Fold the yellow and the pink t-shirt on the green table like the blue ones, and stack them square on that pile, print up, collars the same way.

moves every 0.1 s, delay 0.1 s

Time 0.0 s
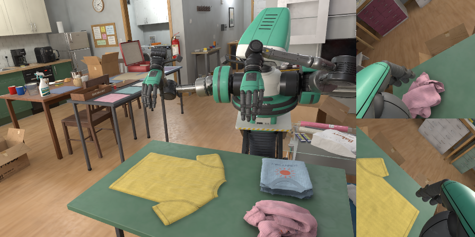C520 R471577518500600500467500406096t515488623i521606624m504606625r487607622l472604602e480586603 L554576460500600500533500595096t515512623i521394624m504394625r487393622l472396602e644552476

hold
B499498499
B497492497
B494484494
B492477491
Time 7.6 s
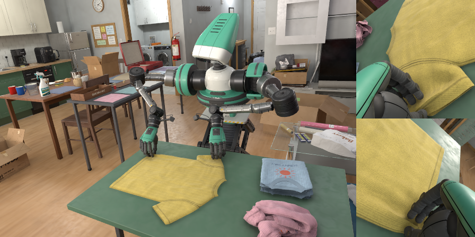C520 R454653542500600500453500412008t515534625i521557626m504559625r488558622l472560609e432569634 L532653525500600500515500599012t514468625i521441626m504442625r488442622l472440610e606587506

R500501499t500505500i500493499m500495500r500494500l500494500 L500502498t501493500i500506500m500505500r500505500l500506500
R499502499t500505500i500492498m500495500r500494500l500494500 L501502498t501493500i500506500m500505500r500505500l500506500
R499502498t499506500m500495500r500494500l500494500 L501503498t501493499i500507499m500506499r500505500l501506500
Rm500494500r500495500l501495500 Lt500491499i500507499m500506500r500506500l501506500
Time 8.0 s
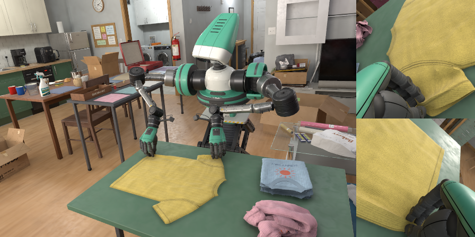C520 R453653542500600500453500412001t515537626i521552626m504553626r487550622l472552610e432568634 L532653525500600500515500599001t515463625i521447626m504447626r488448622l472447610e606587506

Rt500503499m500494500 L500503499t500496499i500507498m500505500r500506500
Rt500507498i500498499m500498499 Lt500494498i500503499m500501499
Rt502525491i499489496m500495497 Lt502476491i499512495m500505496
Rt505541480i498480491m501491494 Lt505460480i497520490m501510494
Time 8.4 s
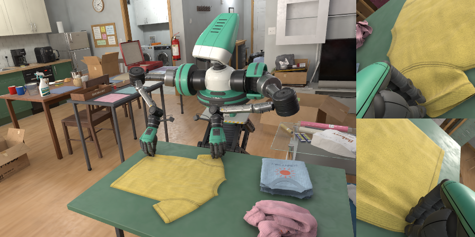C520 R453653541500600500453500412000t515537626i522552626m504551626r487547622l473549610e432568633 L532653525500600500515500599000t515462625i522449626m504449625r488453622l473451610e606587506

Rt507550469i496473486m501487492 Lt507451470i496527486m501513493
hold
Ri497473485m500486492
hold
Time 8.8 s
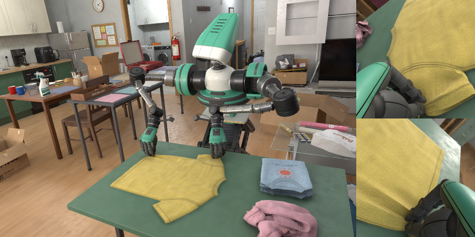C520 R453653542500600500453500412000t516539625i522552626m506552626r487547622l473549610e432568634 L532653525500600500515500599000t514459625i522450626m505449625r488454622l473451610e606587506

Rt506549469 Lt508454470m500514492
hold
hold
hold
Lt509455471
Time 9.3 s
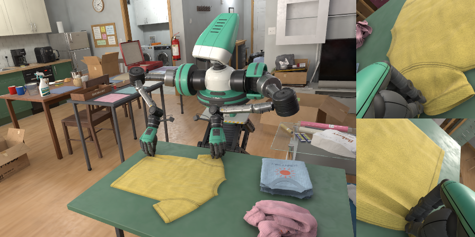C520 R453653542500600500453500412000t516539625i522552626m506552626r487547622l473549610e432568634 L531653525500600500515500599000t513457624i522450625m503449625r488454622l473451610e606587506

Li496526486
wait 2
R500499500 L500497498e501494499
R499497499501500499500 L499491496501501500500
R499495499502500499500 L498485495502503500500
R500493498502500499500 L497482494503504499500
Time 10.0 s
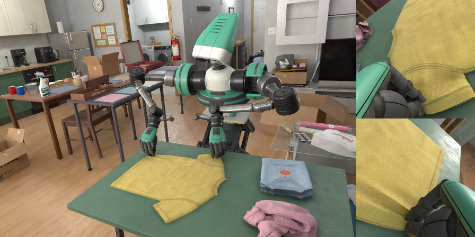C520 R453653541501600501453501412000t516539625i522552626m506552626r487547622l473549610e432568634 L531651524500600501516499599000t513456624i522450625m503448626r488454622l473451610e608584506

R500492498502500499500 L497481492503504499500
R499493498503500499500 L496482490503504499500
R499495498503500499500 L495482489503505500500m503516492
R498496497503500498500 L494483488503505500500
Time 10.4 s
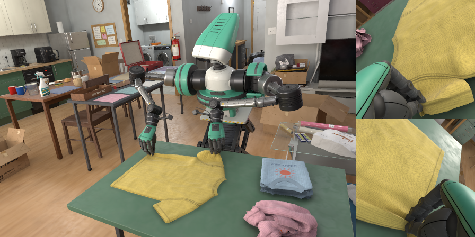C520 R453650541502600505453505412000t516539625i522552626m506552626r487547622l473549610e432565632 L530643520502600505522494597000t512455624i522450625m503448626r488454622l473451610e611580506

R498496497503500498500 L493484486503505499500
R499496497503500498500 L492485485503505499500t510459473e504490501
R498496497503500499500 L492487485503505499500t510459473e502491501
R498496496503500499500 L492489485503506499500e504493500
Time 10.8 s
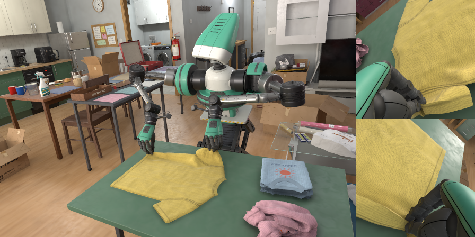C520 R452648540505599509453510412000t516539625i522552626m506552626r487547622l473549610e433563630 L526636514503599510529490595000t511453623i522451625m501447627r488454622l473451610e613576506

R498497496503500498500 L492491485504506499500
R498498496503500498500 L492492483504506499500
R497497495503500498500 L491492482503506499500
R497498495504500498500 L491493482503506499500
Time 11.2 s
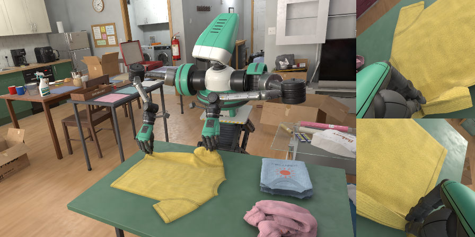C520 R451647538507599514454515413000t516539625i522552626m506552626r487547622l473549610e433562627 L523633508506599515537484591000t511452623i522451625m501447627r488454622l473451610e613575506

R497498495504500498500 L490494482503506499500
R497498495503500499500 L490496482503505499500t511459474
R498498496502500499500 L492497486503504499500
R499499497502500499500 L495498491502503499500
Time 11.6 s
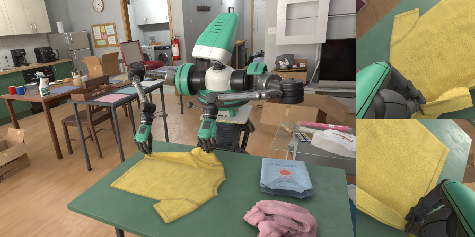C520 R450646536510598518454521414000t516539625i522552626m506552626r487547622l473549610e434560624 L519630500509598519544479587000t510452623i522451625m501446627r488454622l473451610e611575506

L498499496
L500500499m505518490
hold
hold
Lm504519490
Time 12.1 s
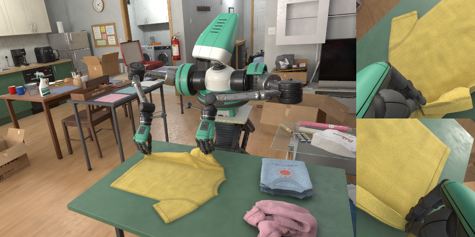C520 R450646535511597520454522414000t516539625i522552626m506552626r487547622l473549610e434560623 L518630499510597520546478586000t511451623i522451625m502446627r488454622l473451610e610575506

hold
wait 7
R499499499502500499500 L498500495501502499500
R498499497504500498500 L495501490502503499500
R497500495506500497500 L492502486503504498500e491499499
